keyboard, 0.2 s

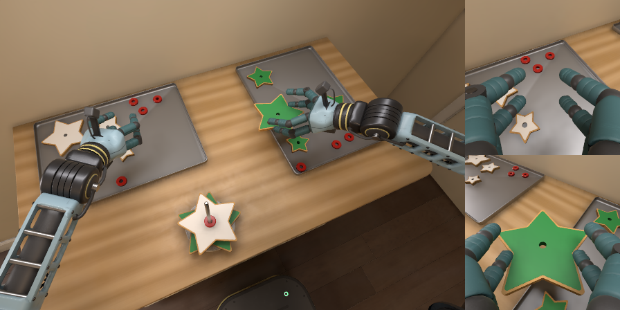R 151 536 397, -76 49 43, 50 0 87, 90, tips 19 -53 131, 19 53 131, -19 45 133, -19 -45 133. L -247 535 350, 5 50 86, 100 0 -6, 36, tips 19 26 131, 19 -26 131, -19 -28 132, -19 29 131. Base. Camera 668, 3 89 45, 100 -4 0

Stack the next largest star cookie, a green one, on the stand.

R> a18 r20 s34 q6 L> x1
